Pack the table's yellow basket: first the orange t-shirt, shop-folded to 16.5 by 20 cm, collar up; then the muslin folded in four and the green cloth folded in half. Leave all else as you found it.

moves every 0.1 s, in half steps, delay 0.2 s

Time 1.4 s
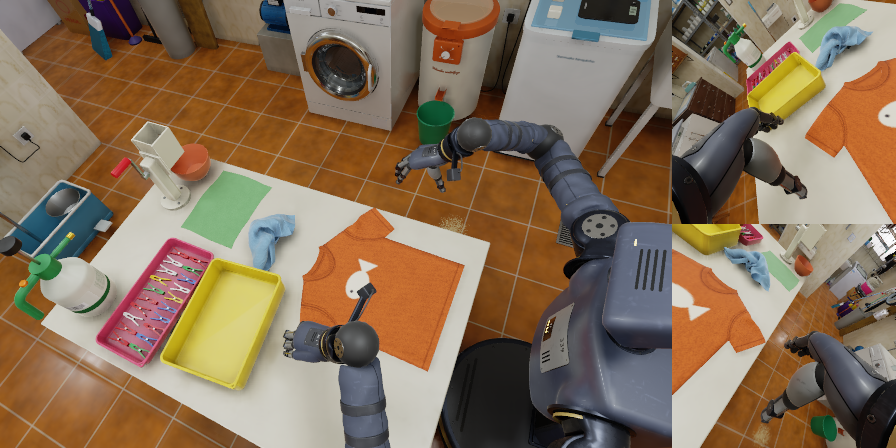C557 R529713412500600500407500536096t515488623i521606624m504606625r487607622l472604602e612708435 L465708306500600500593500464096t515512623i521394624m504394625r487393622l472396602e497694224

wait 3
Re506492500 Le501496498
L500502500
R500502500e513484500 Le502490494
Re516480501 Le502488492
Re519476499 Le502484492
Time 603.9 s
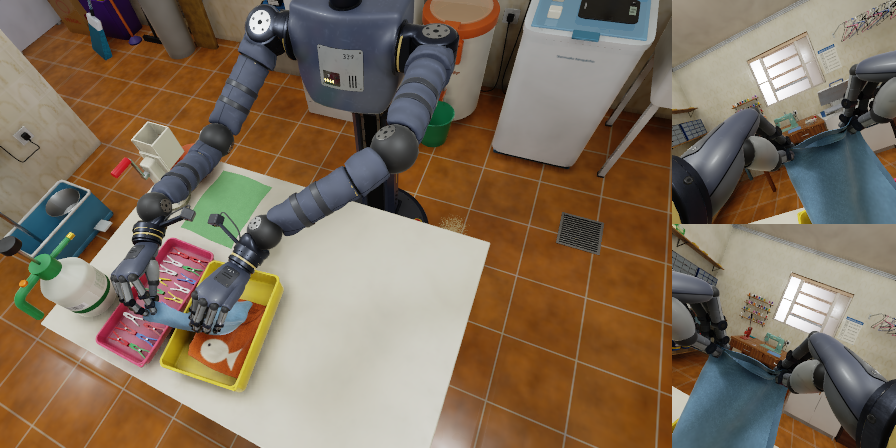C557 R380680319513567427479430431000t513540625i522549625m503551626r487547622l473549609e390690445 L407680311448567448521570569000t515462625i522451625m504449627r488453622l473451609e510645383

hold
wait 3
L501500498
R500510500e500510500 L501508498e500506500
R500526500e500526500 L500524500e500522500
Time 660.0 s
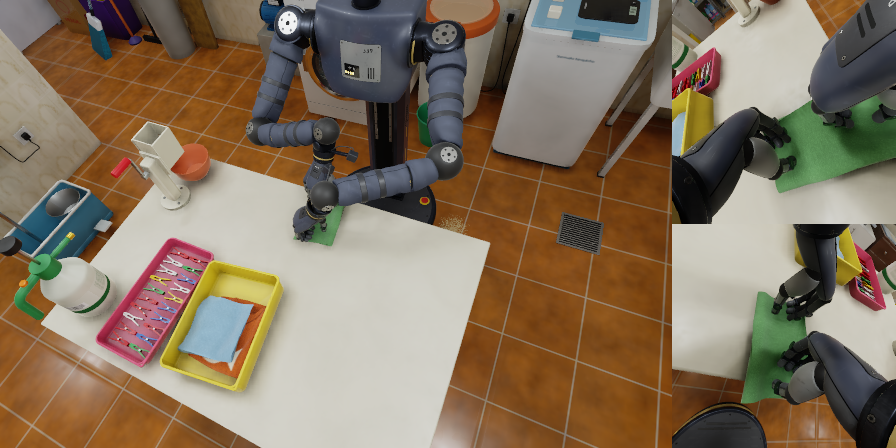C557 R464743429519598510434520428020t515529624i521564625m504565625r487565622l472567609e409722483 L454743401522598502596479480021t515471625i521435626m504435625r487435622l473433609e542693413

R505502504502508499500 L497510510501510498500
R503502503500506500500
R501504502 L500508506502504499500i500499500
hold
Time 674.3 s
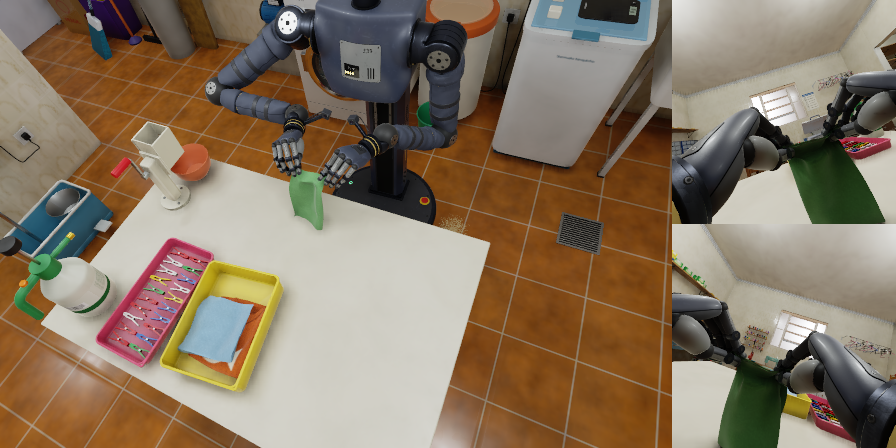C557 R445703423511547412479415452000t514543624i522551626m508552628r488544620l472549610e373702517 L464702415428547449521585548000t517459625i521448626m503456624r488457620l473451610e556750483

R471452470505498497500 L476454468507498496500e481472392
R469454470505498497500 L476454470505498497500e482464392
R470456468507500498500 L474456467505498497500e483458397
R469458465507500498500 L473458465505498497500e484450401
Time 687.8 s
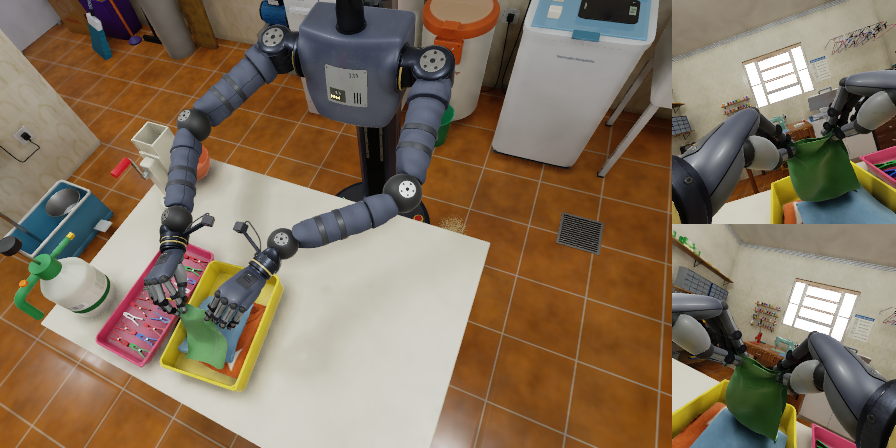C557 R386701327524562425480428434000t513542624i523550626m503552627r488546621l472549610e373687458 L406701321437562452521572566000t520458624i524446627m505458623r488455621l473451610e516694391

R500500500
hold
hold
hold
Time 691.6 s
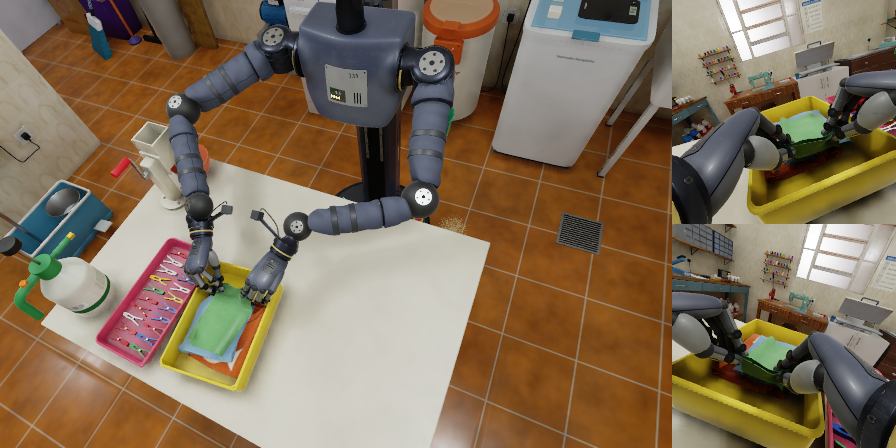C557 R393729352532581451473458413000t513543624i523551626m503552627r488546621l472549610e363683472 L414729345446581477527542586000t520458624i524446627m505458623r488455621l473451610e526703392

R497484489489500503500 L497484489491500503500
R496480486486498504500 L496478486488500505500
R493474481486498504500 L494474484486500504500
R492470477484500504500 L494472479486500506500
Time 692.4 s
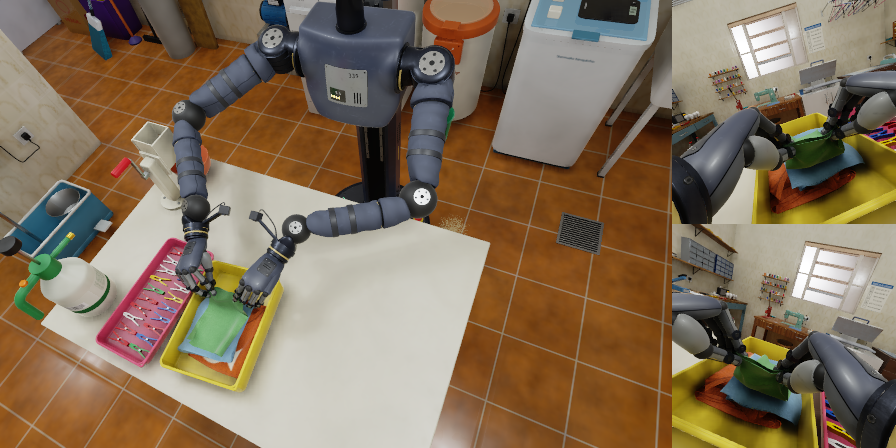C557 R391720345529573438476443421000t513542624i523551626m503552627r488546621l472549610e366690470 L412720339441573465524557579000t520458624i524446627m505458623r488455621l473451610e525702392

R494470473491500503500 L493470475491500503500
R493472475491500503500 L495470475491500503500
R494470473491500502500 L494470477491500503500
R493472475491500502500 L494470477491500502500
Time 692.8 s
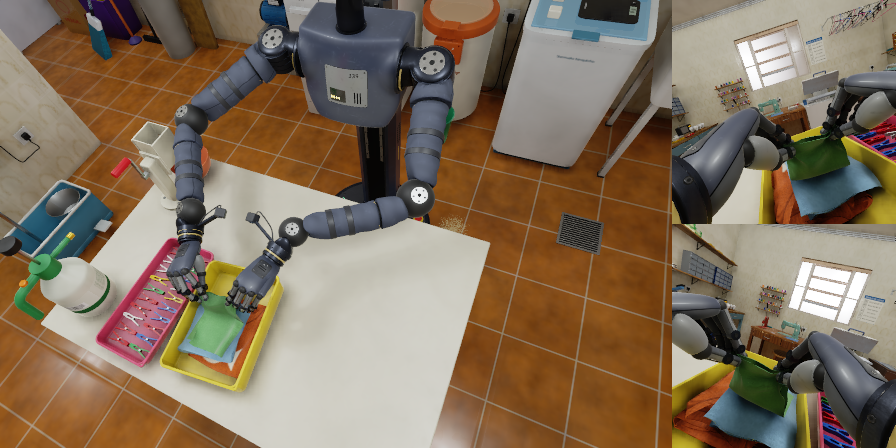C557 R389714339527569433478437426000t513542624i523551626m503552627r488546621l472549610e368690467 L410714333440569460522563574000t520458624i524446627m505458623r488455621l473451610e522700392

R494470473493500502500 L492470477493500502500
R494470473493502502500 L494470477493500502500
R494468473493502502500 L494472477493500502500
R493472475493500502500 L495470475493500502500
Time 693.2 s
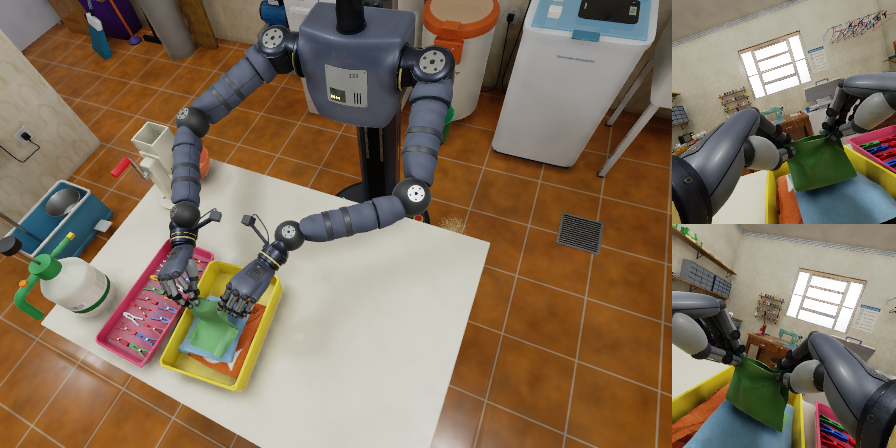C557 R387707333526565429479432430000t513542624i523551626m503552627r488546621l472549610e371688462 L408707328439565456522568570000t520458624i524446627m505458623r488455621l473451610e520697391

R494470473493500502500 L492470477493500502500e487478496
R494472473493500502500 L494472477495498503500
R494472473 L494470477495500503500
R492470472495500503500 L494470477495500503500
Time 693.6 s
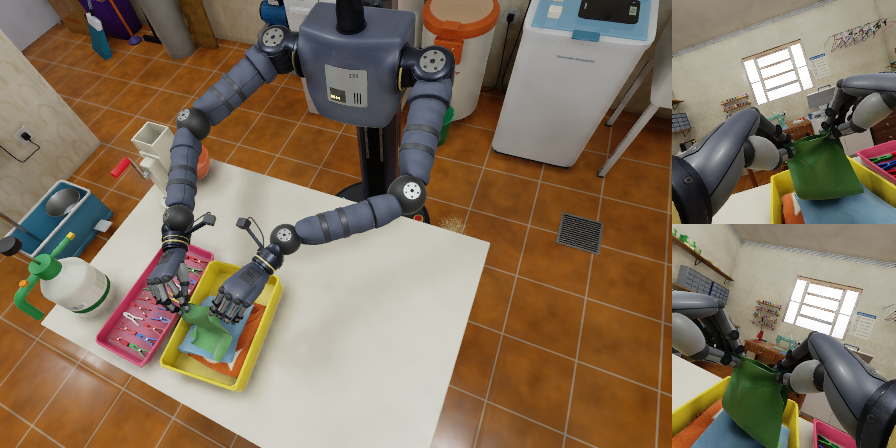C557 R386701327525562426480428433000t512542624i523551626m503552627r488546621l472549610e374685457 L407701323438562453521571567000t520458624i524446627m505458623r488455621l473451610e517693391

R494470473493500502500 L494470477493500502500
R494472473 L494472477
R492472470496500501500 L492472477496500501500
R492472470 L492472477495500503500
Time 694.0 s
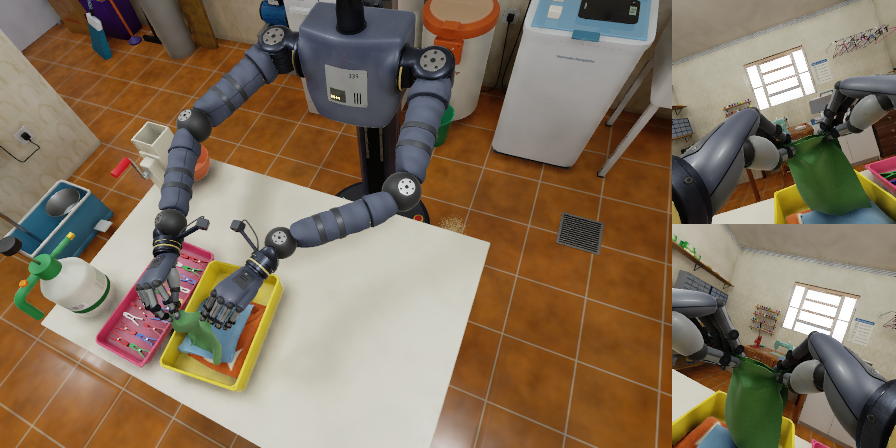C557 R384695321524559423481425436000t512542624i523551626m503552627r488546621l472549610e378680451 L406695318437559450519574564000t520458624i524446627m505458623r488455621l473451610e513690391

R492476470496502501500 L495472475495500503500
R492474470496502501500 L495474475496500501500
R494478473498500501500 L494476477
R494478477498500501500 L494480479498500501500
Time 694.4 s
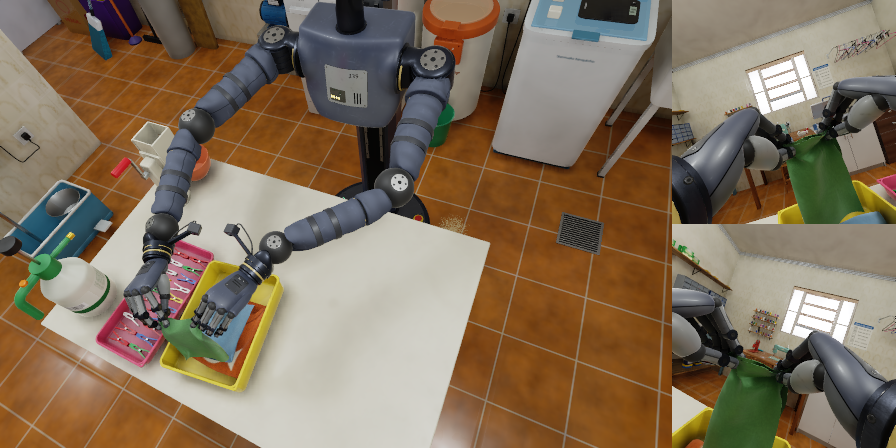C557 R383689314524557421481423439000t512542624i523551626m503552627r488546621l472549610e385676444 L404689312436557449519576562000t520458624i524446627m505458623r488455621l473451610e508686392

R495486482 L496484484
R498490487 L497490489
R500494494
L501498498
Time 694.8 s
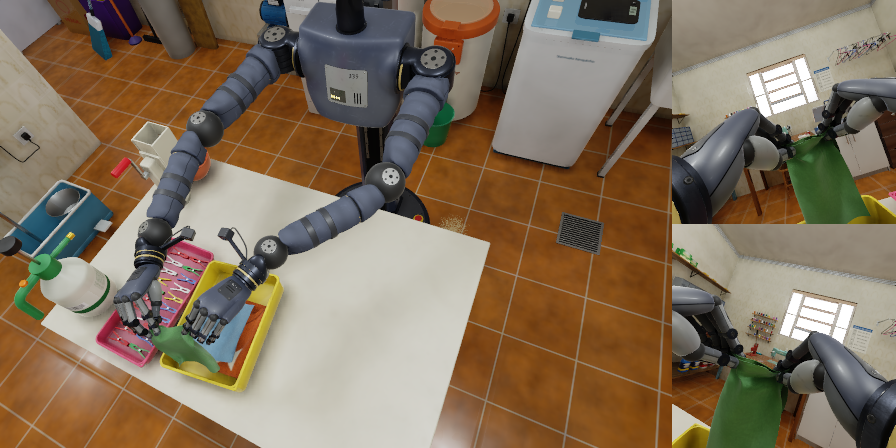C557 R381685309524556421481423439000t512542624i523550626m503552627r488546621l472549610e393673438 L403685308436556448518577561000t520458624i524446627m505458623r488455621l473451610e504682393

hold
hold
hold
R500500500
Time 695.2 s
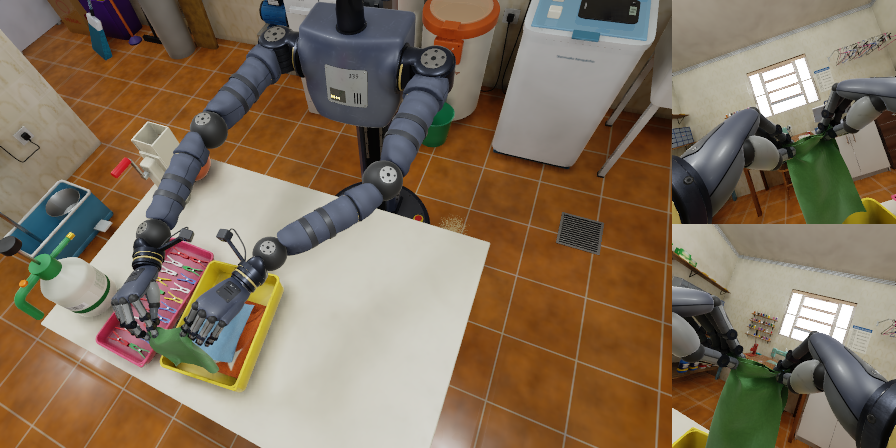C557 R381684309523556421481423440000t512542624i523550626m503552627r488546621l472549610e394673437 L403685308436556448518577561000t520458624i524447627m505458623r488455621l473451610e504682393

hold
hold
hold
hold
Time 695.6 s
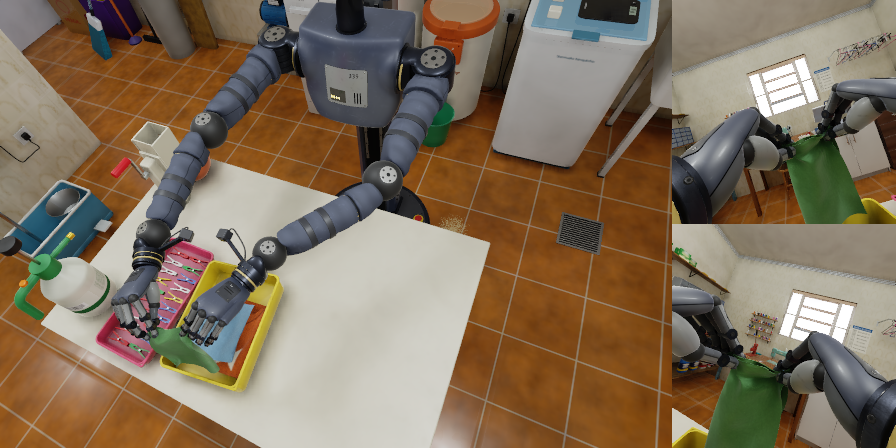C557 R381685309523556421481423440000t512542624i523550626m503552627r488546621l472549610e394673437 L403685308436556448518577561000t520458624i524447627m505458623r488455621l473451610e504682393

hold
hold
hold
R500504500498500501500 L502502501
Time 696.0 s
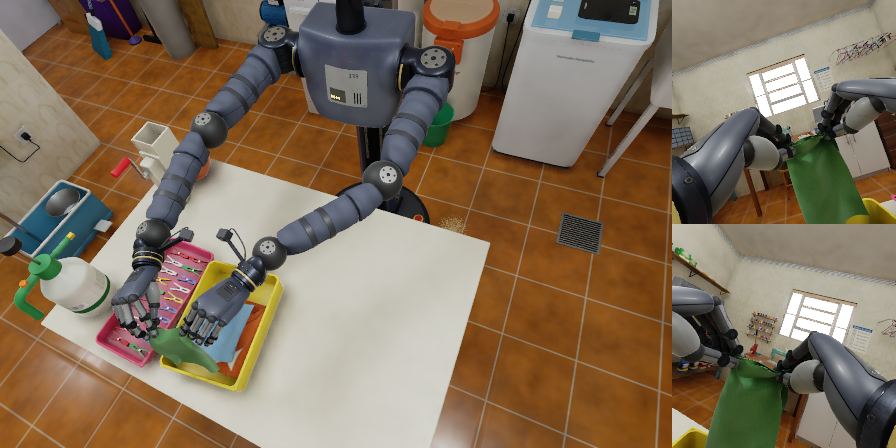C557 R381684309523556421481423440000t512542624i523550626m503552627r488546621l472549610e394673437 L403685308436556448518577561000t520458624i524447627m505458623r488455621l473451610e504682393

R499508502 L502506501498500499500
R499516502 L501512502
R499518502 L499518504
R501522504 L501522504
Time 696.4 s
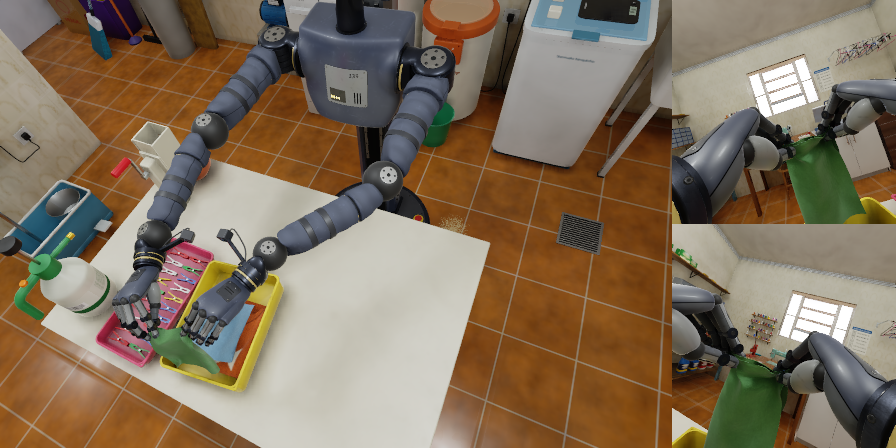C557 R381686309523556420482422440000t512542624i523550626m503552627r488546621l472549610e394674437 L403686308436556447518578560000t520458624i524446627m505458623r488455621l473451610e504684393

R500524506 L503524505
R503526509502502499500 L503524509502500499500
R503522511504502499500 L505524512e516508494
R504520516 L506520514502500499500e519508493
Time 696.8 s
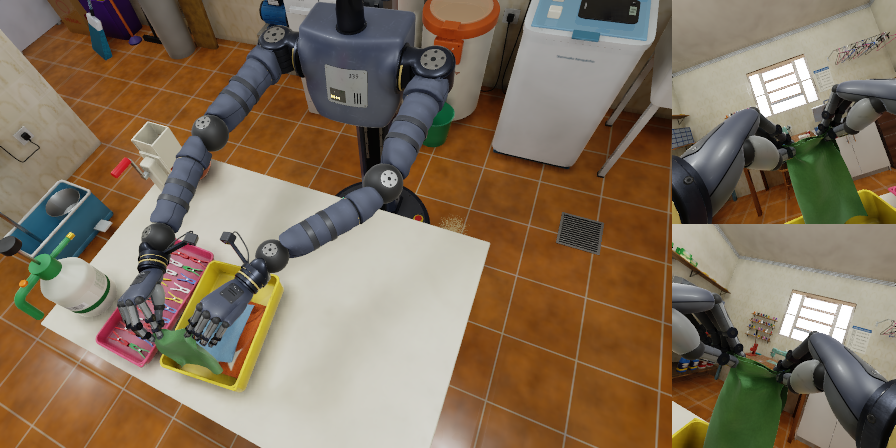C557 R381691310523556420482422440000t512542624i523550626m503552627r488546621l472549610e391677439 L403691309436556447519578560000t520458624i524446627m505458623r488455621l473451610e505687394

R506518521 L507518517502500499500
R508516523502500499500 L507516519
R506514523 L507514519502500499500
R506514521502498499500 L506514521
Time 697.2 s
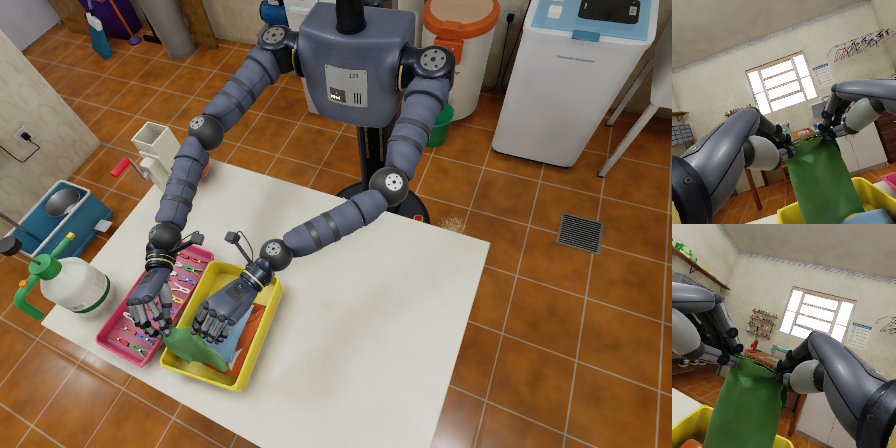C557 R383695314523557421481423439000t512542624i523550626m503552627r488546621l472549610e385681445 L404695312437558448519576562000t520458624i524446627m505458623r488455621l473451610e509690392

R506516521 L507518519504500499500
R504516520502500499500 L507518519
R506518521504500499500 L505516518502500499500
R504516520 L505516518502500499500
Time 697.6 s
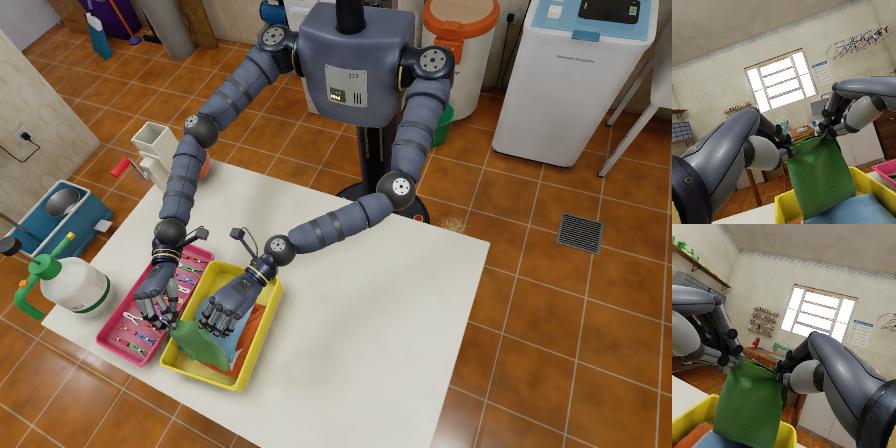C557 R384699318523558422480425437000t512542624i523551626m503552627r488546621l472549610e380685450 L405699316437559450520575563000t520458624i524446627m505458623r488455621l473451610e513693392

R506516521502500499500 L505516518504500499500
R504516520502500499500 L506514516
R504512516504500499500 L504514514502500499500
R503510511 L503512509502500499500
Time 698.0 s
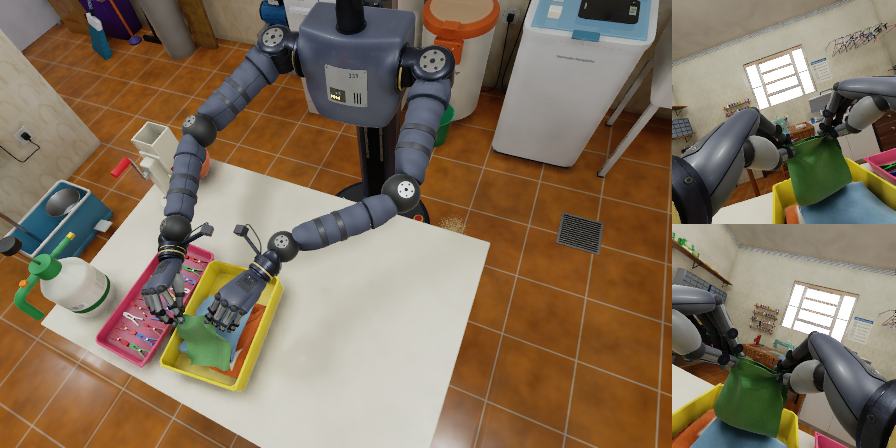C557 R385702323524560424480426436000t512542624i523551626m503552627r488546621l472549610e377688454 L406702320438561451520573565000t520458624i524446627m505458623r488455621l473451610e515696392

R502506507 L502506507
R503504505
hold
L500500500
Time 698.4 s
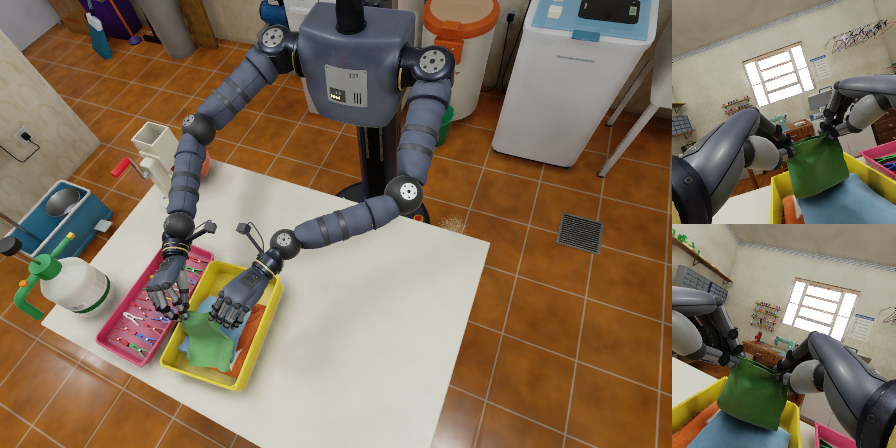C557 R386704325524561425480427434000t512542624i523551626m503552627r488546621l472549610e376689456 L407704322438562452521572566000t520458624i524446627m505458623r488455621l473451610e516697392

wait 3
R500500500
R501504502 L501502504
R502506507502500499500 L502506507502500501500
R502512513 L505512510504500499500
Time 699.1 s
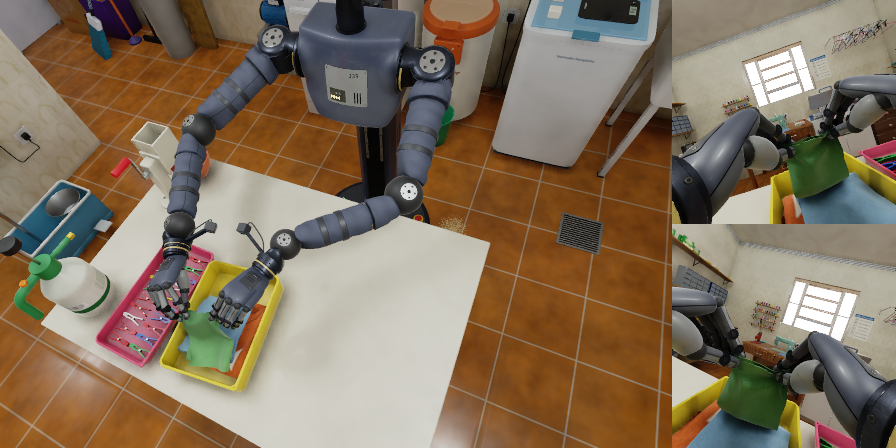C557 R386705325524561425480427434000t512542624i523551626m503552627r488546621l472549610e376689456 L407704322438562452521572566000t520458624i524446627m505458623r488455621l473451610e516697392

R503514518502498499500 L504516514
R504520520504498499500 L505520518504500499500e511506499
R506520521507500498500 L505522518506500500500
R506524523507500498500 L507522519507500498500
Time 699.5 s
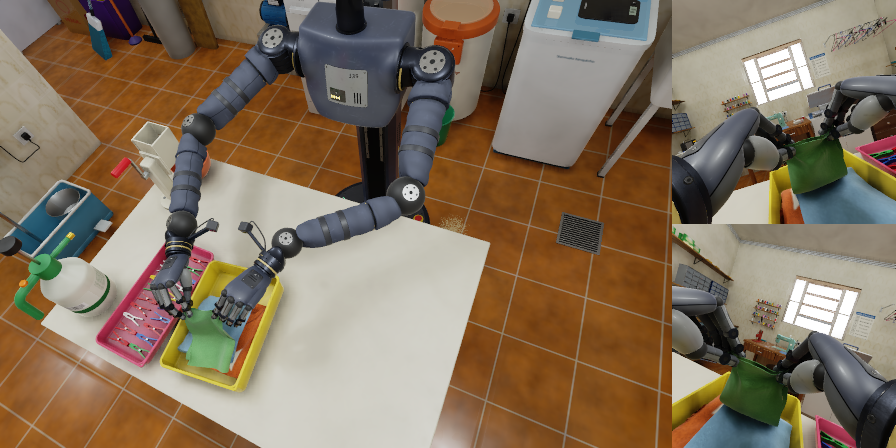C557 R386707328525563426479429433000t512542624i523551626m503552627r488546621l472549610e374691459 L408707325438563453521571568000t520458624i524446627m505458623r488455621l473451610e518699392

R506522521507500498500 L507524519507500498500
R506522521509500497500 L505522518507500498500
R506524523509500497500 L505524518509502497500
R504524522509500498500 L505526518509502497500
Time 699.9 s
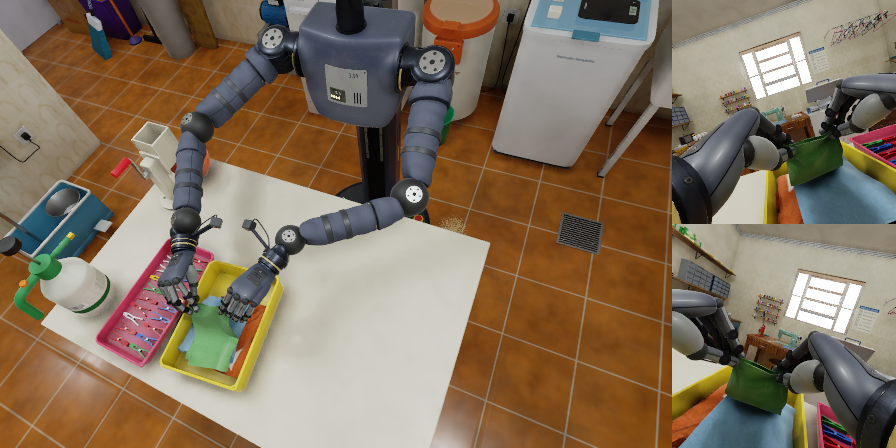C557 R388712332526566430478433429000t513542624i523551626m503552627r488546621l472549610e371692463 L409712329439566456521567571000t520458624i524446627m505458623r488455621l473451610e520701393

R506524521509500498500 L505524518509500498500
R507524519509500497500 L506524516509500498500
R504526520509500497500 L506524516509500497500
R504524520511498497500 L506524516512500495500
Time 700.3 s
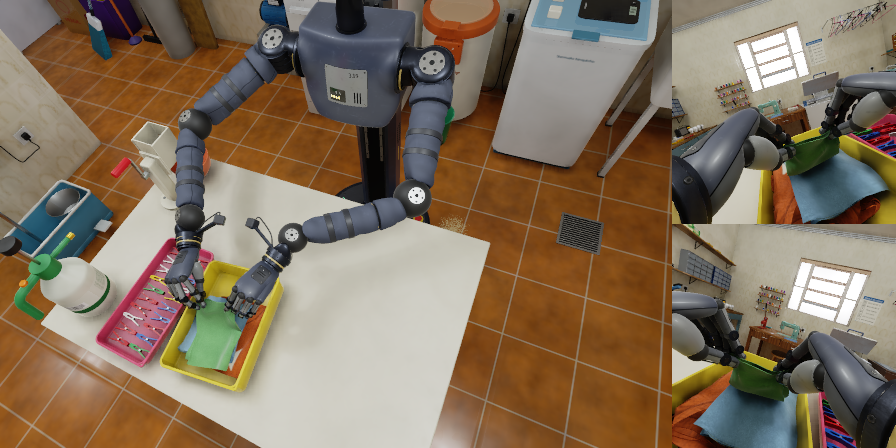C557 R389718337527570434477438425000t513542624i523551626m503552627r488546621l472549610e369692466 L410718333440570461523562575000t520458624i524446627m505458623r488455621l473451610e522703393

R505524518512498495500 L504524516512500495500e505496497
R505522518514500496500t504519492i497486494e489472501 L504524516514500496500e503496497
R505526518516500496500t504518494i497487495e490468499 L504524516514500496500e503496497
R504522516514500496500e493466496 L504522514514500496500
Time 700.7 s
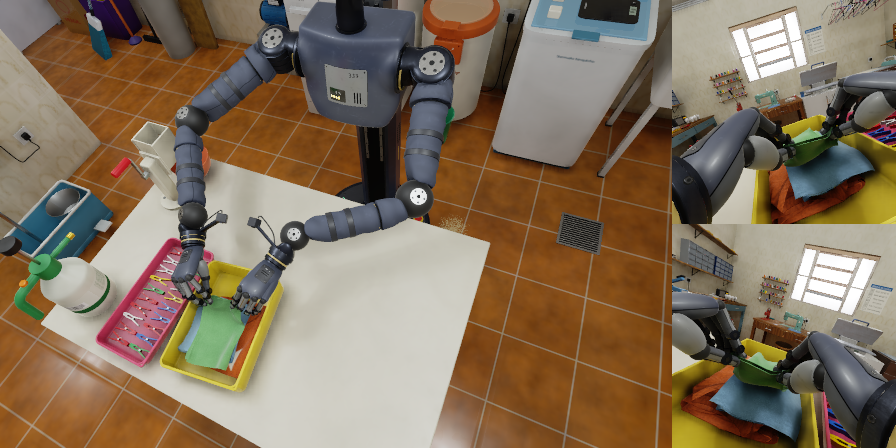C557 R390724341530574440475446420000t513542624i523551626m503552627r488546621l472549610e367688467 L411724336442575467525554580000t520458624i524446627m505458623r488455621l473451610e523703393

R504518514514500496500e495466494 L503518511514500496500
R503512511511500497500t504517493 L502514509512500495500
R502508507509500498500 L501510504509500497500
R501506504
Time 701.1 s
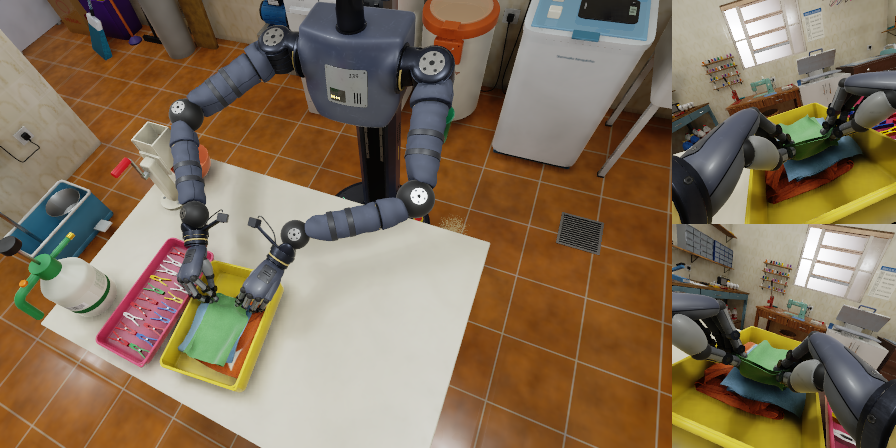C557 R391728345532579448473455415000t512543625i523552626m503552628r488546621l472549610e366682466 L412728339445579475526545585000t520458624i524446627m505458623r488455621l473451610e523702392

hold
hold
hold
R502500507502500499500t504514495i498489496m501493496r499502500l500502500 L502500507t497487494i496513495m500497500r500498500l499499500
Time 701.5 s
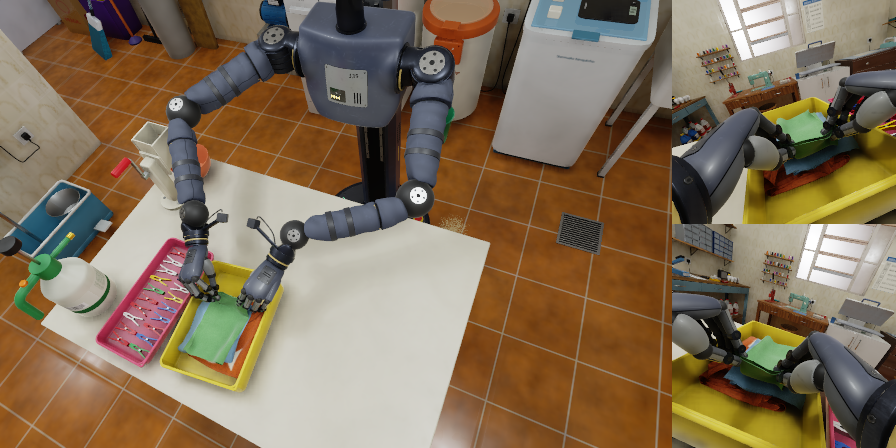C557 R391730346532581450473457414000t512543624i522551626m503552627r488546621l472549610e366680466 L412729340445581478527542587000t520458624i524446627m505458623r488455621l473451610e523701392

R504500514t503503498i498499499m500501498r499508501l499508500 L505500512502500499500t496497498i497503498m499489502r500492501l498492501
R506498516504500499500t503490500i499511500m500511500r499516502l499518501 L506500514t496510500i499493499m499483502r499485501l499486501
R506500516505500497500t503486500i499515500m501513498r500518501l500517500 L504498514504500499500t496514500i499489498m499480503r499481502l500483500
R506498516505500497500t503485500i499516499m501512499r500512500 L506498514504500499500t496516501i499488499m500484502r500487500l501490499
R506498516504498499500t500492500i499509499m500506499l501505499 L506496516505500497500t498508501i499492500m500490501l501495499
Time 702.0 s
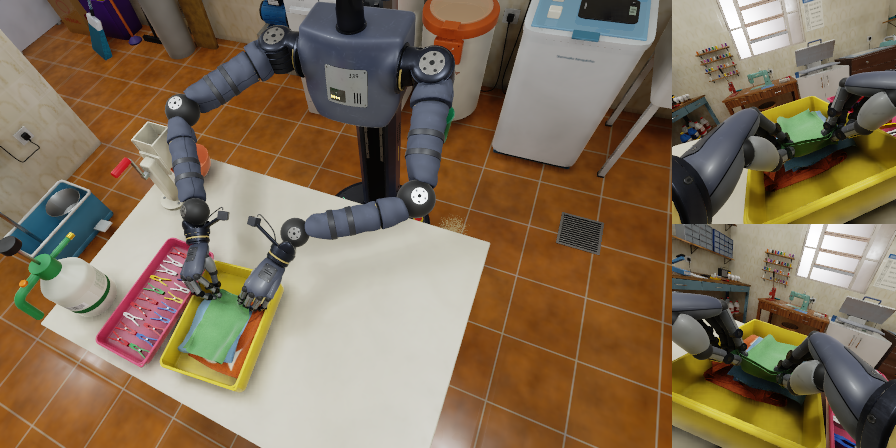C557 R392729348533582452473460413003t514538624i521555626m503558627r487557622l471561610e365679468 L412729342446581479527541587002t517462624i522443626m504447624r487444622l471441610e524702392

R504494514504500499500i500502500m500502500 L504496516505500497500t500503500i500498500l501497499
R506492516504500499500 L504494516504500499500i500501500m500498500r500499500
R506492516 L504492516t500499500
R506490514502500499500 L506492514502500499500
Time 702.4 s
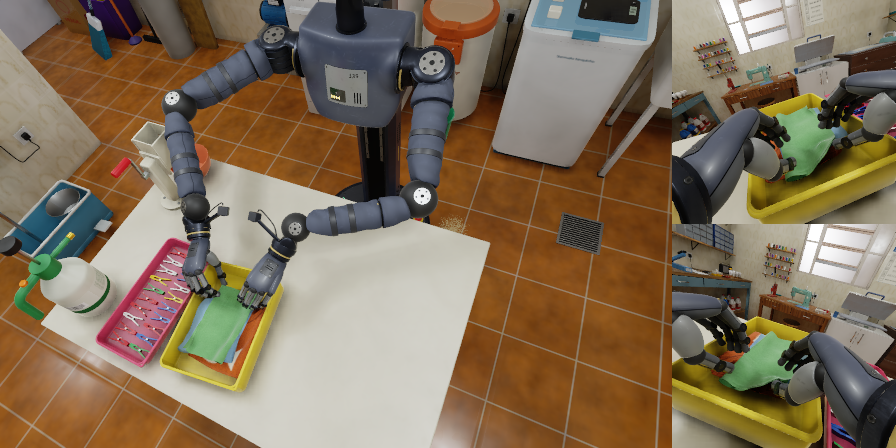C557 R393729352534583455472463411024t515527624i521567626m504566625r487566622l472568609e363676470 L414729346447583482527537589024t515473624i521433625m504434625r487434621l473433609e526702392

R505490512502500499500 L504490514
R503488511502500499500 L503488511502500501500
R503488511 L503486511502500501500
R505486510502500501500 L503486509502500499500
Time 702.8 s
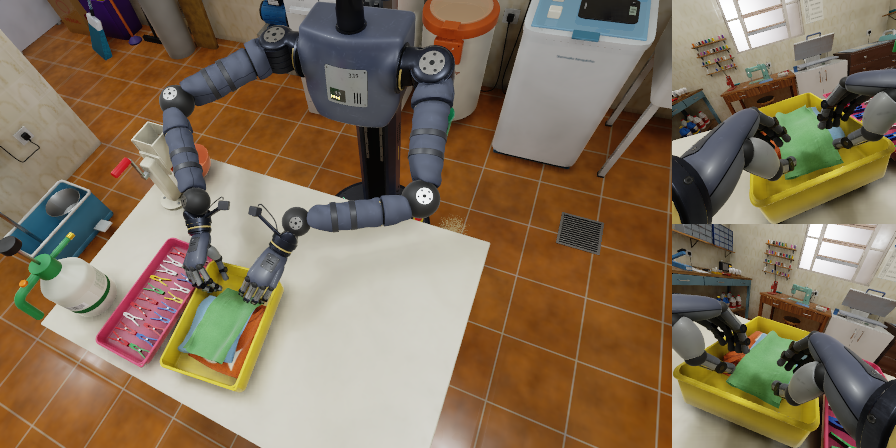C557 R394727355534583457472465411024t515527624i521566626m504566625r487566622l472569609e362674472 L414727349447583483528536589023t515472625i521434625m504434625r487434622l473431609e527701391

R504484507502500501500 L504484507
R505480506502498499500 L505480506502500499500
R506472506502500499500e498464499 L506472506e507480490
R508462507504500499500e499460502 L510464507504500499500e505482491
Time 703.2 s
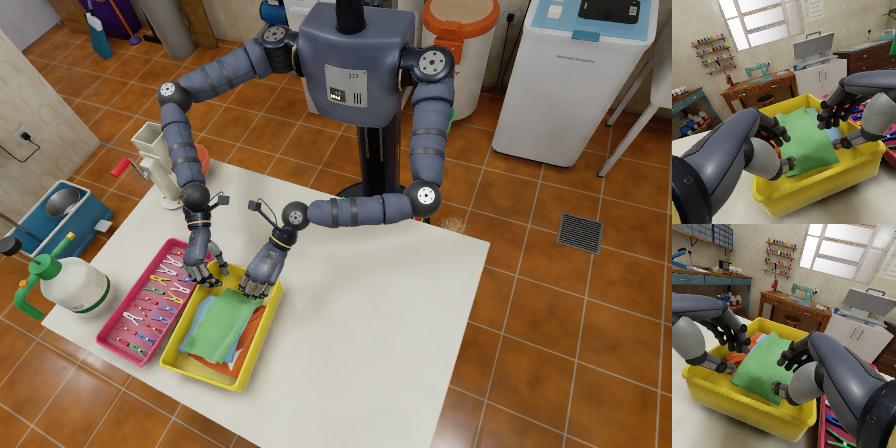C557 R395724357535584458472466410024t515527624i521566626m504566625r487566622l472569609e361671473 L415724351448584484528534590023t515472625i521434625m504434625r487434622l473431609e528700391

R512456508504500499500e499460502 L519458508e516476488
R516454509504500499500 L525454506504502499500
R519456508504500499500 L533456502505500497500
R515460507504500499500 L538460499505500497500
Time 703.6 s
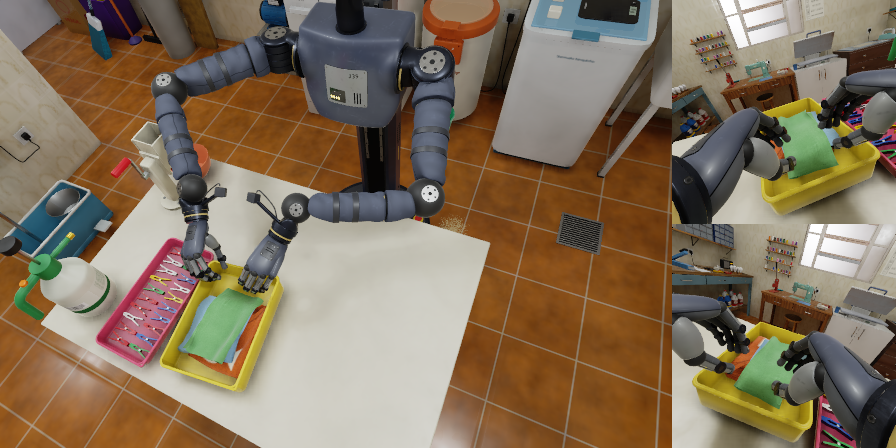C557 R397716358535585460472469409024t515527624i521566626m504566625r487566622l472569609e361663473 L418716352448584486528532591023t515472625i521434625m504434625r487434622l473431609e531695388

R515464505505498497500 L540464498504500499500
R516468503505500497500 L544468494504500499500
R516472501504500499500 L548472492504500499500
R515476500504500499500e508472494 L549476490504500499500
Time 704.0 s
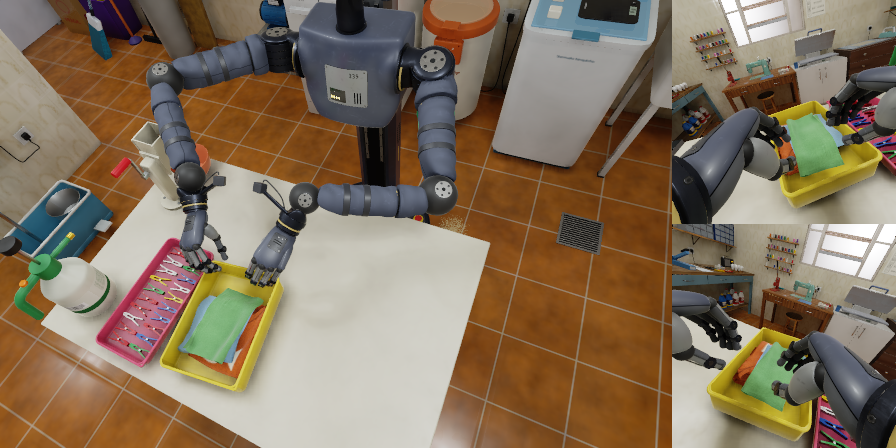C557 R400707360537585463472472408024t515527624i521566626m504566625r487566622l472569609e362656473 L426707352449585489528528592023t515472625i521434625m504434625r487434622l473431609e538691386

R513482500504500499500e506480495 L545482489504500499500
R513486500e503490497 L538486491
R508492500 L530490492502502499500
R504494499502500501500 L520496496
